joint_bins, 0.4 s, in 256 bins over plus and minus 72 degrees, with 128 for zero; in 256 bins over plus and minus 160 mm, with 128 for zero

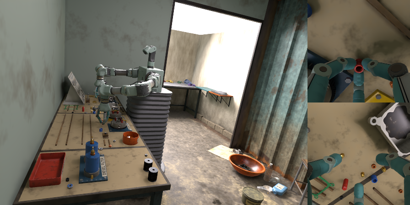R joints 85 16 -79 97 -138 124 109, 481 -19 133, 0 0 -100, -31 95 0, 63, tips 0 -40 147, 34 20 147, -34 20 147. L joints 83 62 -96 102 -125 94 -10, 466 371 26, 0 0 -100, 92 -40 0, 11, tips 0 14 146, 12 -7 146, -11 -6 146. Torso joints 389. Base. Camera 602 1723 550, -35 -91 -24, -94 32 13

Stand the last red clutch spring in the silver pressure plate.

128 128 128 128 128 128 128 114 128 128 128 128 128 128 128 128 128 142 133 129 134 130 143 122 0 128 128 128 128 128 128 127 129 128 128 128 128 128
